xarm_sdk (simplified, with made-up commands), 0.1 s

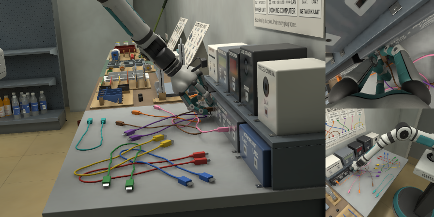R 734 383 54, 65 1 -76, -76 -1 -65, 42, tips 0 28 100, 14 -4 143, 21 24 148, -13 23 151, -14 -3 144. Base. Camera 522 -1011 379, 4 97 -23, 100 -6 -7
arm.set_servo_cartesian([733.8, 383.4, 54.2, -139.2, 0.1, -89.5])
arm.set_gripper_position(224)
arm.move_thumb(0.0, 28.4, 99.6)
arm.move_index(13.7, -3.8, 143.1)
arm.move_middle(21.3, 24.2, 148.1)
arm.move_ring(-12.6, 22.7, 150.6)
arm.move_little(-14.0, -3.2, 143.7)
base.move(0.0, 0.0, 0.0)

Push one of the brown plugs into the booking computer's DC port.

arm.set_servo_cartesian([734.4, 383.2, 54.2, -139.1, 0.1, -89.5])
arm.set_gripper_position(205)
arm.move_thumb(0.0, 28.3, 99.6)
arm.move_index(22.6, -8.2, 146.6)
arm.move_middle(17.1, 23.3, 146.9)
arm.move_ring(-11.5, 21.2, 150.6)
arm.move_little(-18.5, -13.7, 144.7)
